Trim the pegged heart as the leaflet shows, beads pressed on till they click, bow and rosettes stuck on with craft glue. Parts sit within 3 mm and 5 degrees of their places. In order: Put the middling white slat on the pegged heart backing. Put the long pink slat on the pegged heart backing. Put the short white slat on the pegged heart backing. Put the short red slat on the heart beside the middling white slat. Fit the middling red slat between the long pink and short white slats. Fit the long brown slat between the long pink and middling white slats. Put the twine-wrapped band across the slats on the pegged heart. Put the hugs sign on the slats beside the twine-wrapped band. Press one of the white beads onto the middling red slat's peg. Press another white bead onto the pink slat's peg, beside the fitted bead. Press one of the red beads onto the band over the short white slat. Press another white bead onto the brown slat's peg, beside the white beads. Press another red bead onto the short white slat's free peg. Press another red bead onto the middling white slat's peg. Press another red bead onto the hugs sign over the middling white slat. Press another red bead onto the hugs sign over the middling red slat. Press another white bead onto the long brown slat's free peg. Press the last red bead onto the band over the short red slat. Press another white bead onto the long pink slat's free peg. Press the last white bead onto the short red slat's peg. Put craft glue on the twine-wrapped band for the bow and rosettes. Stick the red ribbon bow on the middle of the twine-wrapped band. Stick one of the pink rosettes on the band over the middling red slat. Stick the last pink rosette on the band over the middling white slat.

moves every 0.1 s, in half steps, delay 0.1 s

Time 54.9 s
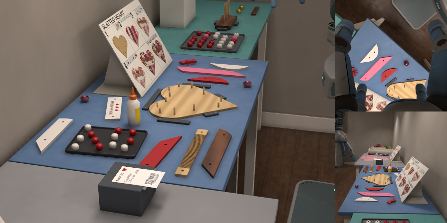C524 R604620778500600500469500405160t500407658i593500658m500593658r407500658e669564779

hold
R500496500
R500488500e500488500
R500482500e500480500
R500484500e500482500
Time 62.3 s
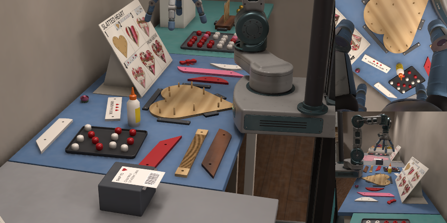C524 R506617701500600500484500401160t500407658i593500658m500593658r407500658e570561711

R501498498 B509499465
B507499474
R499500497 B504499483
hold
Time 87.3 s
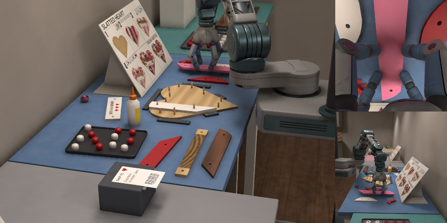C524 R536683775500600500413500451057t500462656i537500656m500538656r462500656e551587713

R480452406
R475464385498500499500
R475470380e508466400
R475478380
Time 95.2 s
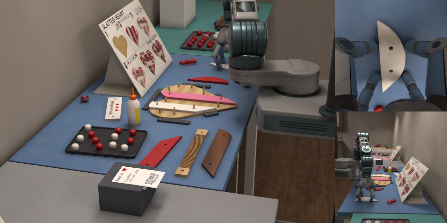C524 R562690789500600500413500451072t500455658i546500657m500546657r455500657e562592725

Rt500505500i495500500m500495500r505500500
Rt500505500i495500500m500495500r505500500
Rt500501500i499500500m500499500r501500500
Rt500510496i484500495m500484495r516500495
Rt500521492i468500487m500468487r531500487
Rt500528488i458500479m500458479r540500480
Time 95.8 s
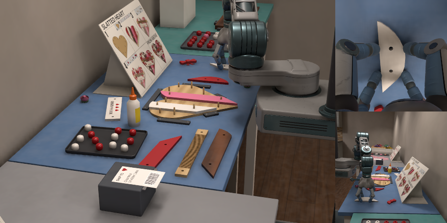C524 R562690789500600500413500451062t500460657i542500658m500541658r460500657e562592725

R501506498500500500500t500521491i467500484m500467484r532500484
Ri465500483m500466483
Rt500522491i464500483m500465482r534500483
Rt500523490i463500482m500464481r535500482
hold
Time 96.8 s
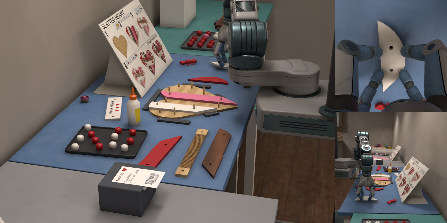C524 R562687789500600500412500453050t500466655i536500656m500535656r467500655e562591724

R474454468501550498500
R466476456500568500500
R461490452500576500500
R462492450500576500500
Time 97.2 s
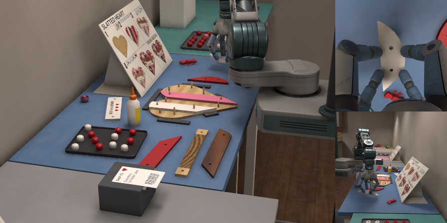C524 R556679781500600500400500490050t500466655i536500656m500535656r467500655e560585716

R460494450500576500500
R462494450500578500500
R461494452497578501500e489492463
R461496452497576501500
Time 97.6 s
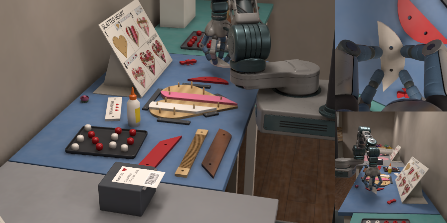C524 R547677771500600501410500544050t500466655i536500656m500535656r467500655e556581707

R461496452500576500500
R459494451500578500500
R460494450500578500500
R462494450499576502500
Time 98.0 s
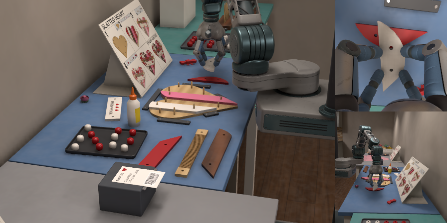C524 R539676761500600501448500585050t500466655i536500656m500535656r467500655e554578699

R462496450499576502500
R461494452500576500500
R459494451500578500500
R459494451499578502500e493494465
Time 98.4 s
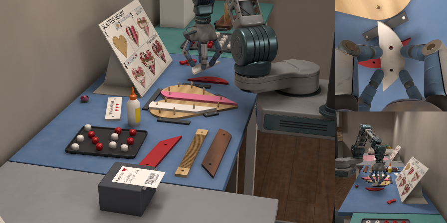C524 R531675751501600501501499600050t500466655i536500656m500535656r467500655e552575691

R462496450499576502500e495498464
R462494450500576500500
R462494450500576500500
R461496452499576502500
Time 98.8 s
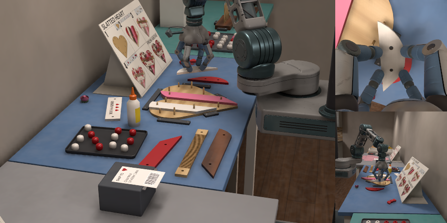C524 R522674740500600501554499584050t500466655i536500656m500535656r467500655e550574684

R463504457499570502500
R469514464500558500500
R481524477500536500500
R493526491
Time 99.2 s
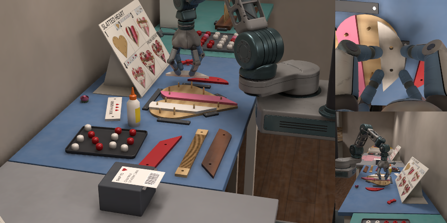C524 R515676732501600501586499552050t500466655i536500656m500535656r467500655e548573679

R500516500
R502506501
hold
R500500500500500500500
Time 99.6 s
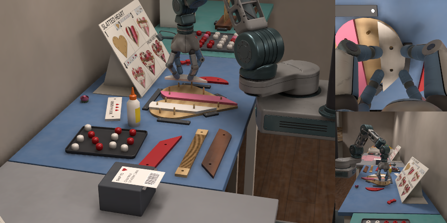C524 R515679731500600501587499549050t500466655i536500656m500535656r467500655e547574679

hold
R502500501
R504504500
R507508499
R504510500
R500510500
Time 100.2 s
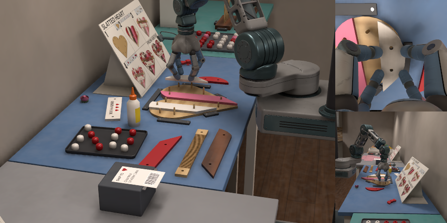C524 R516680731500600501587499549050t500466655i536500656m500535656r467500655e547575680

R500512500
R500512500
R500512500
R500510500
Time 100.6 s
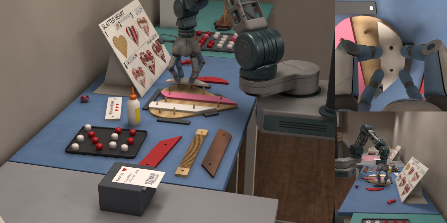C524 R516682731500600501587499549050t500466655i536500656m500535656r467500655e547575680

R500512500
R500512500
R500512500
R500510500
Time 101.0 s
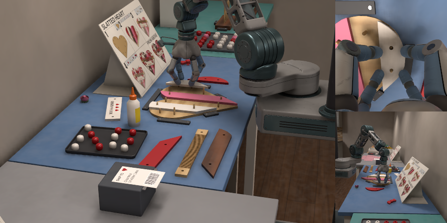C524 R516685731500600501587499549050t500466655i536500656m500535656r467500655e546576681

R500510500
R500510500
hold
hold
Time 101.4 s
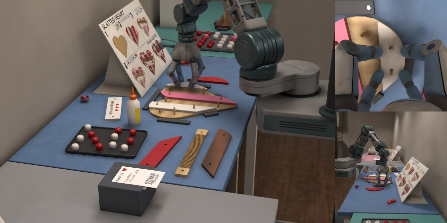C524 R516687731500600501587499549050t500466655i536500656m500535656r467500655e545577682

hold
Rt500520491i466500483m500466483r532500484
Rt500508497i482500493m500483493r515500494
Rt500493501i503500500m500504500r494500501
Rt500487502i511500501m500511501r487500502
Rt500485502i513500501m500513501r484500502
Rt500491502i512500502m500511502r488500502
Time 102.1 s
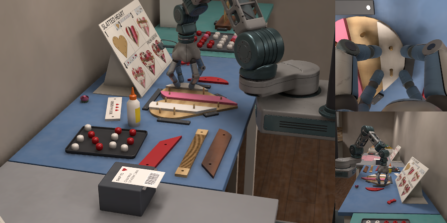C524 R516687731500600501587499549057t500461656i537500656m500537656r464500656e545577682

Rt500498501i504500501m500505501r495500501
Rm500501500
R500496500t500501500r501500500
R500486500i499500500
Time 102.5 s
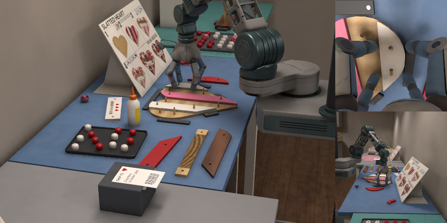C524 R516687731500600501587499549075t500453658i548500658m500547657r452500658e545577682

R502466501
R503444503
R517440516t500492500i507500500m500508501r493500500
R545452539
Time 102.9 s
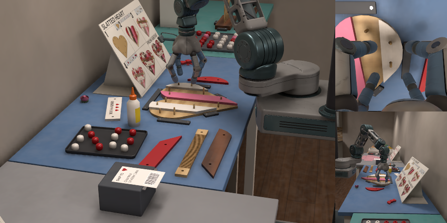C524 R516679732500600501587499549075t500453658i547500658m500547657r453500658e547574680

R568474562i507500500e525498523
R581498573m500503500e526512538
R578512568498500499500e520512547
R569514558e516508545
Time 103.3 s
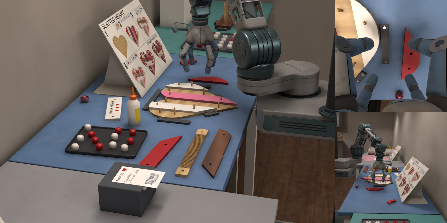C524 R531675744500600501587500549090t500445658i554500658m500554658r447500658e552574683

R551512546
R534504529r499500500
R518502514500500500500
hold
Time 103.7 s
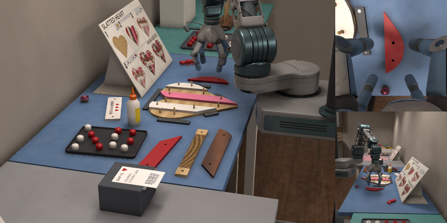C524 R540676752500600500587500549090t500445658i554500658m500555658r446500658e555575691

hold
R500500500
hold
R500502500
R500508500
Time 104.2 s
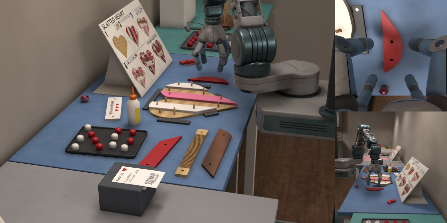C524 R541677753500600500587500549090t500445658i554500658m500555658r446500658e555575692

R499518502
R499536502
R499548502
R499548502500502500500
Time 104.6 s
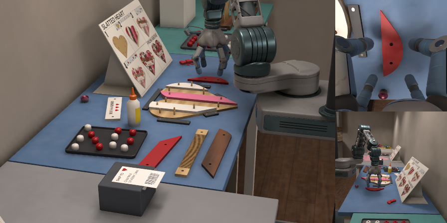C524 R541682753500600500587500549090t500445658i554500658m500555658r446500658e555577694

R499540504t500505500i495500500m500495500r505500500
R499528502
R500518500t500501500i499500500m500499500r501500500
R500510500t500506499i490500498m500490498r510500498
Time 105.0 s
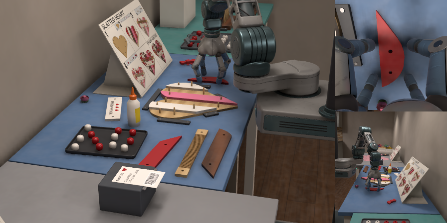C524 R541690753500600500587500548083t500449658i551500658m500551658r449500658e554580698

Rt500501500i499500500m500499500r501500500
Rt500506499i491500499m500491499r509500499
Rt500499500i502500500m500502500r498500500
Ri502500500m500502500r498500500
R500498500t500504500i496500500m500496500r504500500
R501498498t500504500i496500500m500496500r504500500
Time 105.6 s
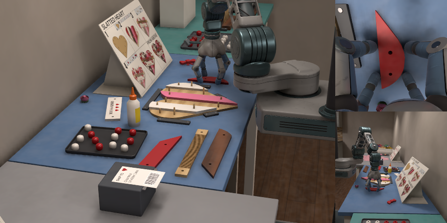C524 R541690753500600500587500548076t500452657i547500657m500547657r453500657e554581698

Rt500505500
Rt500504500i496500500m500496500r504500500
Rt500504500i496500500m500496500r504500500
Rt500504500m500496500r504500500
Rt500504499i494500499m500493499r506500499
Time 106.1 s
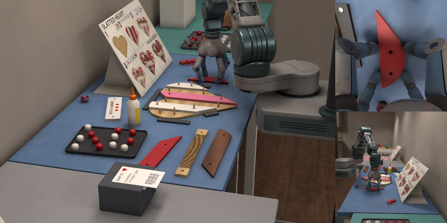C524 R541690753500600500587500548064t500459657i542500657m500542657r459500657e554580698

R500498500t500514495i477500492m500477492r522500492
R500488500t500524490i462500483m500463483r536500483
R499474497500498500500i465500484r534500484
R496452490500488500500t500517493i471500486m500470486r529500486
R488436476500472500500t500518493i470500486m500469485r530500486
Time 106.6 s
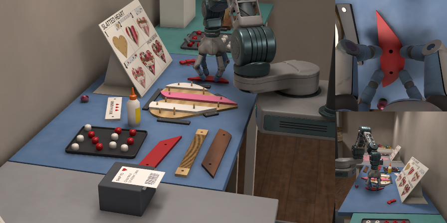C524 R541688753500600500587500549051t500465655i535500655m500535656r466500655e554579697

R478444457500452500500t500519492i469500485m500468484r531500485
R470464441500434500500i468500484m500467483r532500484
R467476431498424499500t500520491i467500483m500466482r533500483
R465478430498422499500e501486442
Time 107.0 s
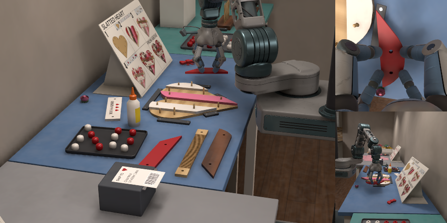C524 R536677745500600500567500574051t500465655i535500655m500535656r466500655e555573686

R465478430498422499500e503488443
R465480430500424500500e505490444
R465482430500424500500
R467484433498424499500
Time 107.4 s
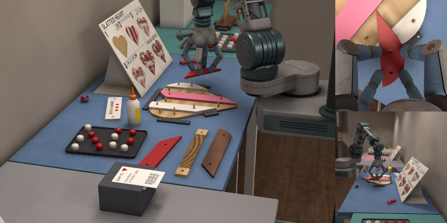C524 R529672730500600500517500599051t500465655i535500655m500535656r466500655e555570674

R467488431498422499500
R465492430498422499500
R465494430500424500500
R465496432500424500500
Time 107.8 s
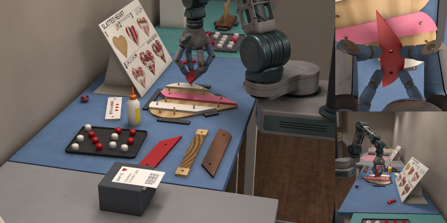C524 R522670716500600500461500592051t500465655i535500656m500535656r466500655e556568664

R465498432498424499500
R465502430498424499500
R467504431498424499500
R467506431497422501500
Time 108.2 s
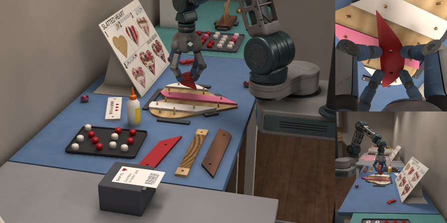C524 R515669701501600500418500558051t500465655i535500656m500535656r466500655e557567656

R465508430497422501500
R465510432500424500500
R465512430500424500500e494510472
R467512433499424502500
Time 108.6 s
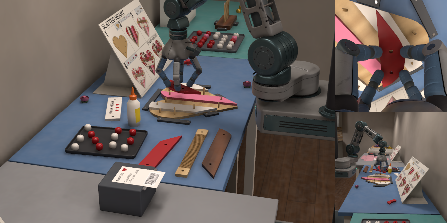C524 R508671687501600499400501505051t500465655i535500656m500535656r466500655e556567651

R472518439499432502500
R475526449499444502500
R484530470500466500500
R494526487500486500500
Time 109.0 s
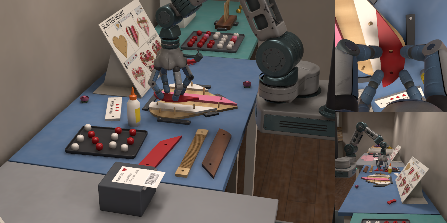C524 R501675674500600499410500457051t500465655i535500656m500535656r466500655e554569647

R500516500
hold
hold
R500500500
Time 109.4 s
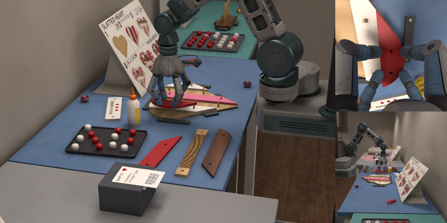C524 R501679672500600499413500451051t500465655i535500656m500535656r466500655e552570647

hold
R498502499
R495502502
R492506503
R493508501
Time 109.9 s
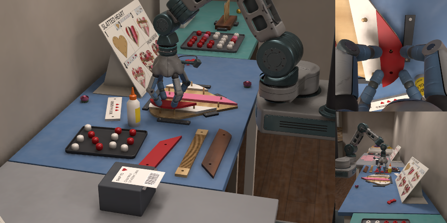C524 R500679672500600499413500451051t500465655i535500656m500535656r466500655e551570647

R496510500
R499510502
R502512501
R502512501
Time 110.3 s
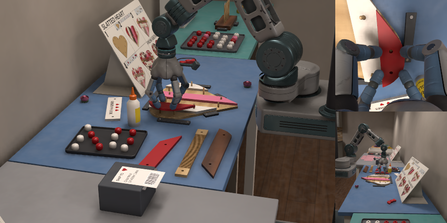C524 R499681673500600499413500451051t500465655i535500656m500535656r466500655e549571648

R500512500
R500512500
R500512500
R500512500
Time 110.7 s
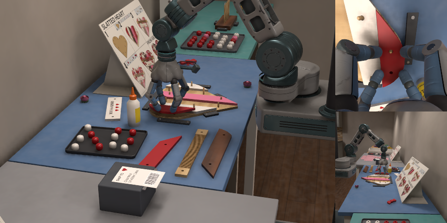C524 R499684673500600499413500451051t500465655i535500656m500535656r466500655e548572649

R500510500
R500508500
hold
hold
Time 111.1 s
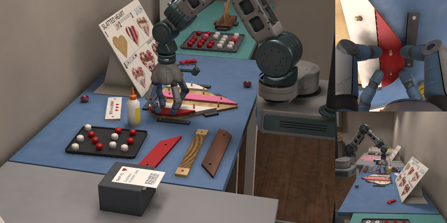C524 R499686673500600499413500451051t500465655i535500656m500535656r466500655e547573649

hold
Rt500518493i469500486m500469485r530500486
Rt500506498i485500495m500485494r514500495
Rt500493501i505500500m500505500r494500501
Rt500487502i513500501m500512501r487500502
Rt500485503i515500502m500514502r484500503
Rt500491502i511500502m500511502r488500502
Rt500498501i504500501m500504501r495500501
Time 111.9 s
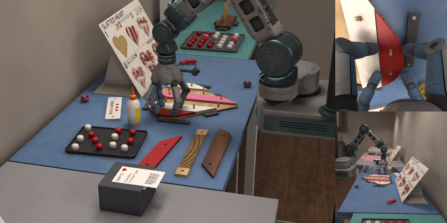C524 R499686673500600499413500451070t500454657i544500657m500543657r457500657e547573649

Rt500501500r497500500
R500494500
R500482500
R500460500r499500500
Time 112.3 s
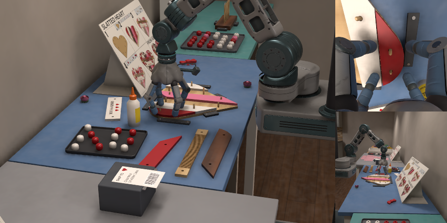C524 R499685672500600500413500451077t500452658i548500658m500548658r452500658e547573649

R500438500r501500500
R500434500
R500450500
R499472502
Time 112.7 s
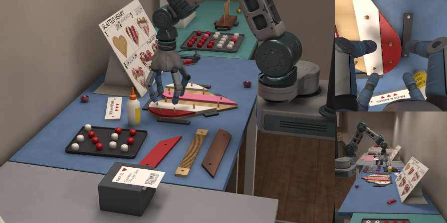C524 R499673672500600500413500452077t500452658i548500658m500548658r452500658e553569646

R499488502
hold
hold
R499502487500492500500t500494500i505500500m500506500r494500500
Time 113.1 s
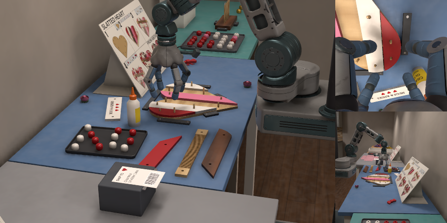C524 R499671673500600499413500451077t500452658i548500658m500548658r452500658e554568646

R497502471500482500500t500493500i507500500m500507500r493500500
R493504441500464500500i506500500r494500500
R493508415500448500500
R492510391500434500500e511506455
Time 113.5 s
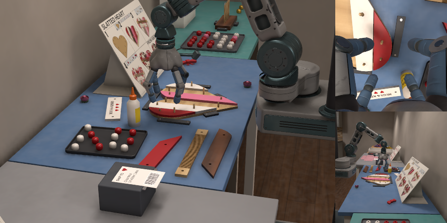C524 R498672664500600499423500436089t500446658i554500658m500554658r446500658e554568643

R491510378500424500500e509510450
R488510373500420500500
R488510373499420502500
R488512373499422502500
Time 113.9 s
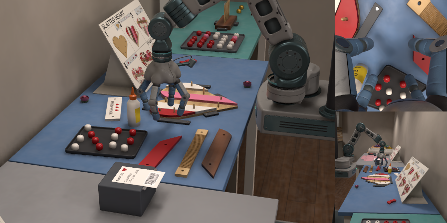C524 R496674639501600500468500405090t500445658i554500657m500554658r446500657e556569634

R490510375499422502500
R490510386500428500500
R492508402500440500500
R496506429498458499500
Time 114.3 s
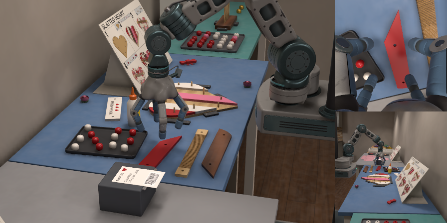C524 R494676614500600501521501402090t500445658i554500657m500554658r446500657e554571624

R496502455497472501500
R497500481
hold
R500500500500500500500
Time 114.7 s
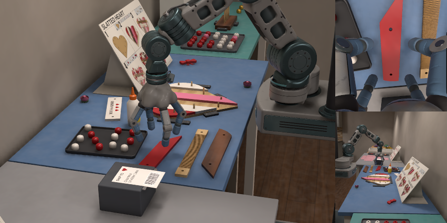C524 R493677606500600500538500407090t500445658i554500657m500554658r446500657e552573620

hold
hold
R499508502
R501518503e498510495
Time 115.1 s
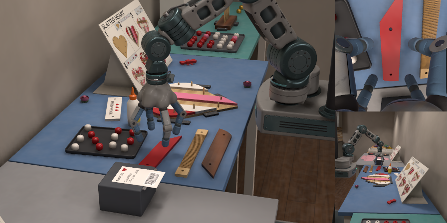C524 R493677606500600500538500408090t500445658i554500657m500554658r446500657e552573620

R501536503
R502548501
R499550504
R499540504499498502500t500505500i495500500m500495500r505500500
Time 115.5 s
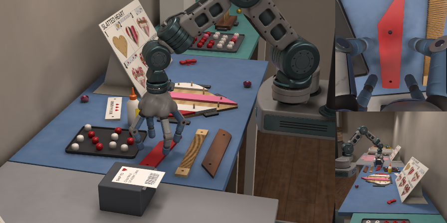C524 R493685606500600500538500408090t500445658i554500657m500554658r446500657e550576619

R500528500
R502518501500500500500t500505500
R500508500t500506499i491500499m500491499r509500499
Rt500501500i498500500m500498500r502500500
